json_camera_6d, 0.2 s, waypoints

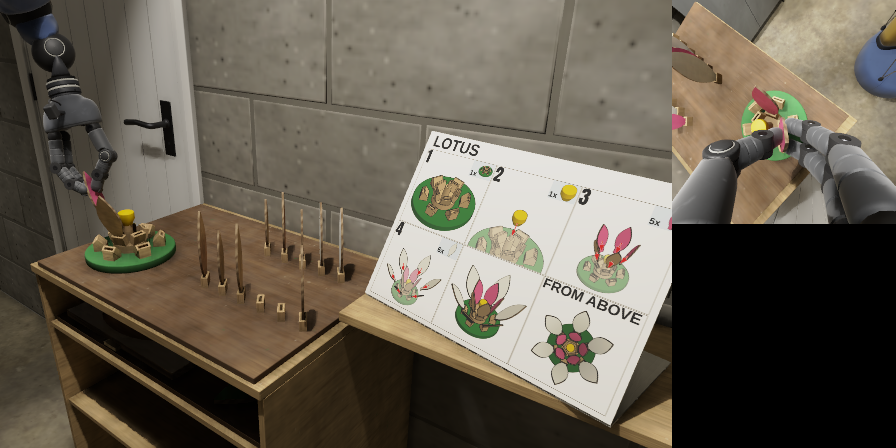R -492 -80 1094, 23 97 11, -97 22 9, 0, tips 0 -11 175, 15 9 177, -15 9 177. Base. Camera 511, 1 -92 -38
{"arm": {"position": [-0.492, -0.080, 1.094], "rotation": [-0.068, 0.128, -0.989, -0.972, 0.217, 0.095], "gripper": 0.000, "thumb": [0.000, -0.011, 0.175], "index": [0.015, 0.009, 0.177], "middle": [-0.015, 0.009, 0.177]}, "base": [0.000, 0.000, 0.000]}

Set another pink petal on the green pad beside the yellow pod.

{"arm": {"position": [-0.492, -0.077, 1.094], "rotation": [-0.078, 0.134, -0.988, -0.974, 0.203, 0.105], "gripper": 0.000, "thumb": [0.000, 0.012, 0.163], "index": [0.015, -0.009, 0.169], "middle": [-0.015, -0.008, 0.169]}, "base": [0.000, 0.000, 0.000]}
